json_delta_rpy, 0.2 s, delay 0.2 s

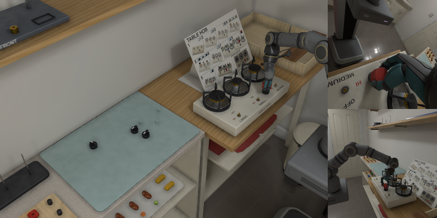R 469 -147 108, 8 -17 -98, -42 89 -19, 36, tips 13 14 104, 18 62 105, 3 63 105. Base. Camera -131 1132 1159, 53 -52 -66, -72 -70 -3

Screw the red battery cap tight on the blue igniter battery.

{"arm": {"position": {"x": 1.1, "y": 0.9, "z": 0.1}, "rotation": {"roll": 0.0, "pitch": -0.1, "yaw": -22.4}, "grip": 0.26, "thumb": {"thumb_x": 0.7, "thumb_y": 4.0, "thumb_z": -1.8}, "index": {"index_x": -0.2, "index_y": -3.9, "index_z": -1.1}, "middle": {"middle_x": 0.6, "middle_y": -1.7, "middle_z": -0.3}}}
